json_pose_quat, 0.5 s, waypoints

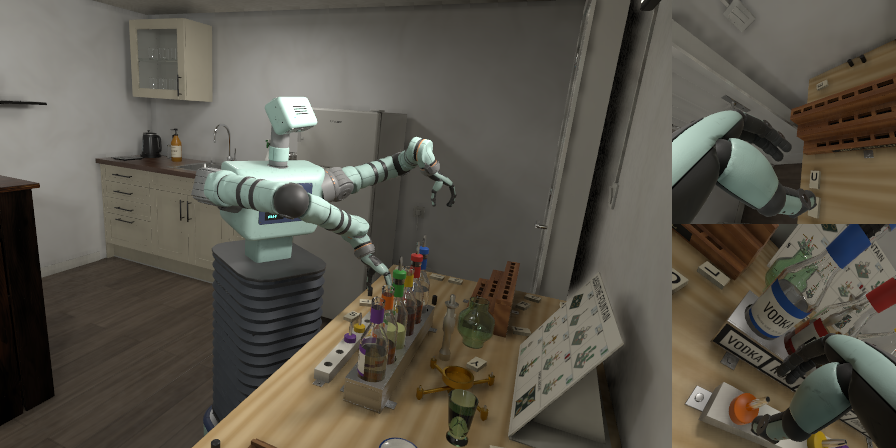R 384 173 919, 0 0 -100, 97 26 0, 47, tips 12 10 104, 18 69 105, 3 69 105. L 328 479 1161, 0 0 -100, -37 -93 0, 44, tips 13 -11 105, 18 -68 105, 3 -68 106. Base. Camera 1314 -672 1448, -78 57 -25, 57 82 6
{"right": {"position": [0.384, 0.173, 0.919], "rotation": [0.001, -0.609, -0.793, 0.000], "gripper": 0.047, "thumb": [0.012, 0.010, 0.104], "index": [0.018, 0.069, 0.105], "middle": [0.003, 0.069, 0.105]}, "left": {"position": [0.328, 0.479, 1.161], "rotation": [0.001, -0.982, 0.187, 0.001], "gripper": 0.044, "thumb": [0.013, -0.011, 0.105], "index": [0.018, -0.068, 0.105], "middle": [0.003, -0.068, 0.106]}, "base": [0.000, 0.000, 0.000]}

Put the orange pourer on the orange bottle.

{"right": {"position": [0.383, 0.173, 0.872], "gripper": 0.042, "thumb": [0.012, 0.014, 0.104], "index": [0.018, 0.066, 0.105], "middle": [0.003, 0.066, 0.105]}, "left": {"gripper": 0.045}}
